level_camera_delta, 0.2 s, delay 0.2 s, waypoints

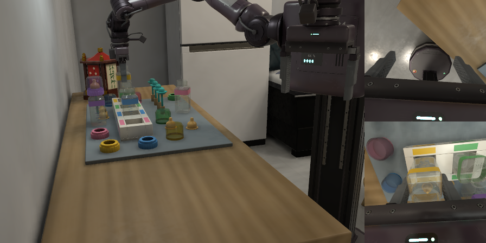R -236 240 1353, 1 100 0, 24 -1 -97, 54. L 253 154 670, 0 100 0, -77 0 63, 110. Base. Camera 384, -1 30 95, 100 3 0

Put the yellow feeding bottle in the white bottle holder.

R500507499501501500494 L500500500500500500500 B500500500
